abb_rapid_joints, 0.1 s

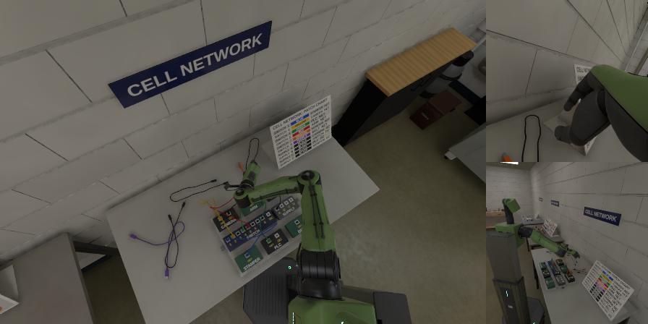R joints -23 66 109 -113 135, 286 -618 1053, 5 -58 -81, -44 -74 50, 16, tips 15 25 124, 15 68 125, 7 44 74, -10 40 66. Torso joints 836. Base. Camera 308 -147 2116, 1 -42 -91, -100 -7 2
MoveAbsJ [-23.2,66.1,108.9,-112.8,134.8], vmax, fine, tool0;
g_MoveTo 15.8;
Set_thumb [14.8,25.2,124.0];
Set_index [15.3,68.2,125.1];
Set_middle [6.6,43.7,74.4];
Set_ring [-10.0,39.8,66.3];
Set_torso [835.8];
Set_base [0.0,0.0,0.0];

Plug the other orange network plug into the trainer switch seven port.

MoveAbsJ [-23.2,66.5,109.3,-113.3,134.7], vmax, fine, tool0;
g_MoveTo 16.0;
Set_thumb [14.9,24.9,124.0];
Set_index [15.3,68.4,125.1];
Set_ring [-10.1,39.8,66.4];
Set_torso [827.0];
Set_base [-0.1,0.0,0.0];
